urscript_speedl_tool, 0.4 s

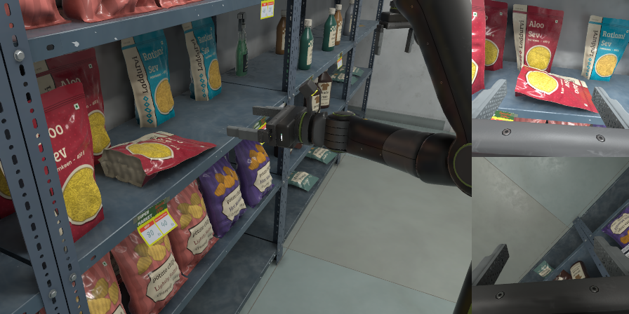R 527 299 1361, 0 100 0, -95 0 -30, 110. L 24 331 811, -88 8 47, 47 -4 88, 110. Camera 1398, 0 46 89, 100 -1 0

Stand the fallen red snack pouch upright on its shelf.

speedl(in_tool([0.000, 0.000, 0.000, 0.00, 0.00, 0.00]), a=5) # right
rq_move(0) # right
speedl(in_tool([-0.061, 0.043, 0.026, 0.16, -0.14, -0.57]), a=5) # left
rq_move(0) # left
